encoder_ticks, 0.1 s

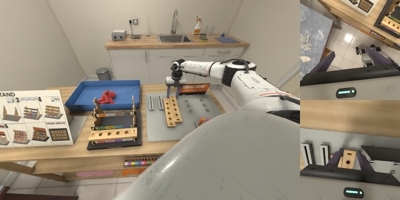R joints 72 63 -87 61 -91 74 -146, 490 -538 25, 0 0 -100, -59 -81 0, 60. L joints 115 67 -87 110 -71 110 -133, 380 330 324, 0 0 -100, 0 -100 0, 128. Torso joints 390. Base. Head -37 45. Camera 135 -49 562, 56 -43 -71, -60 -80 0
2865,2760,1054,2738,1016,2892,388,60,3354,2816,1053,3305,1236,3301,530,128,390,0,0,2048,1626,2560

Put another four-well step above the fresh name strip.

2865,2760,1054,2738,1016,2892,388,20,3354,2816,1053,3305,1236,3301,530,128,391,0,0,2048,1627,2560
